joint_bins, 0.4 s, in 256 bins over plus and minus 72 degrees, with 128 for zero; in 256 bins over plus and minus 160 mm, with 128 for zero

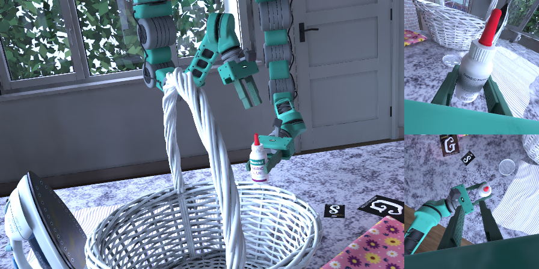R joints -18 -13 75 66 136 134 119, 502 -51 257, 33 20 -92, 52 -85 0, 32. L joints -19 -11 32 71 73 -38 123, 569 -84 96, 64 -73 -23, -75 -66 0, 46. Torso joints 246. Base. Camera 1584 -412 540, -94 18 -29, 22 97 -13

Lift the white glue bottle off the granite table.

128 128 128 128 128 128 128 78 133 114 133 141 128 120 134 90 128 128 128 128
